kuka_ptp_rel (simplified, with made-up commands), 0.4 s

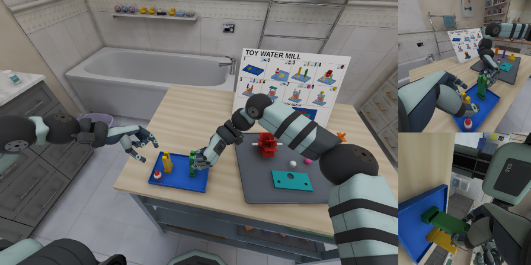R joints 89 12 96 73 70 -57 143, 409 93 93, -5 81 -58, -100 -4 2, 18, tips 13 18 104, 12 58 106, 6 38 54, -9 36 48. L joints 132 94 71 133 52 -26 -33, 365 211 169, -20 -67 -71, -96 29 0, 26, tips 13 -12 105, 13 -66 105, 5 -36 62, -9 -34 55. Torso joints 668. Base. Head 12 48. Camera 131 18 549, 65 14 -75, 21 -98 0

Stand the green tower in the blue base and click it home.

R: PTP_REL {A1 -0.49, A2 -0.17, A3 -0.48, A4 -0.06, A5 -0.37, A6 0.61, A7 -0.33}
R: GRIP(2.7)
L: GRIP(26.0)
